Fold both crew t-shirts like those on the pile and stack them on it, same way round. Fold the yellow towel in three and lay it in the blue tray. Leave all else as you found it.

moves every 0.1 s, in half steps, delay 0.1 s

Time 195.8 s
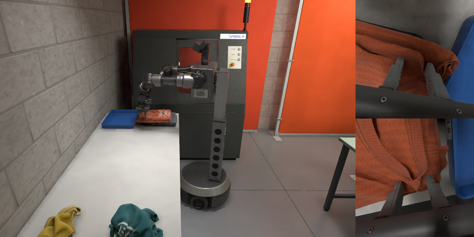C523 R421721817495600500400495500040e475622838 L420722764500600500400500499038e444617719

hold
hold
hold
hold
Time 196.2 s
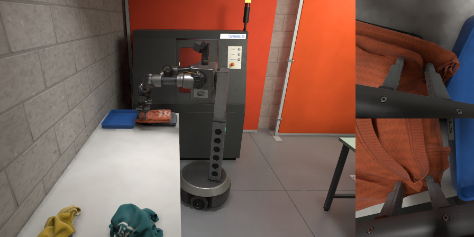C523 R421721817495600500400495500040e475623838 L420722765500600500400500499038e444618720

hold
R496502501500500500490 L494504501500500500490
R492502500500500500490 L490504500500500500490
R488502500500500500490 L486504501500500500490
R488502500500500500490 L484504499500500500490
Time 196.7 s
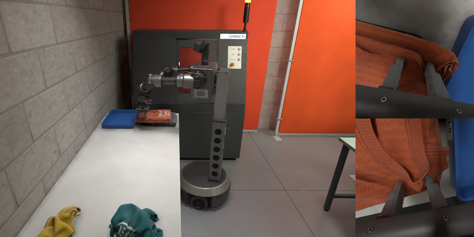C523 R421721817495600500400495500030e475623837 L419722765500600500400500500034e445618720

R492502500500500500490 L488504500500500500490
R496502499500498500490 L494502499500500502490
R498502500500498500490 L498502498500500502491
R500502500500500500492 L498502498500500502491
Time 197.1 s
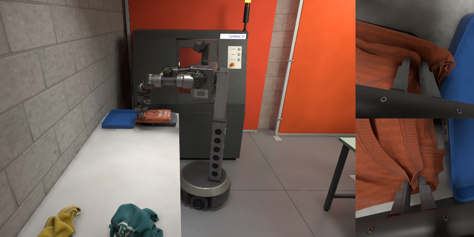C523 R419721817495600500400495500016e475624835 L417723765501600500400501500019e445619721

R500502500500500500495 L498502498500500500493
L500504500500500500495
R498502500500500500500 L500502500500500500495
hold
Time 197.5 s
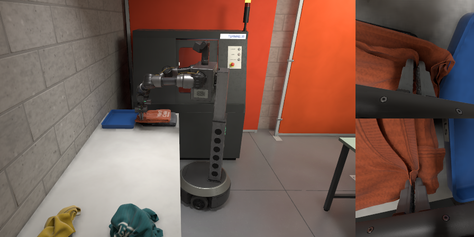C523 R419722817495600500400495499004e475624835 L417723765500600500400500500004e445619721

hold
hold
hold
R502492500 L502492498
R504480499 L504482497
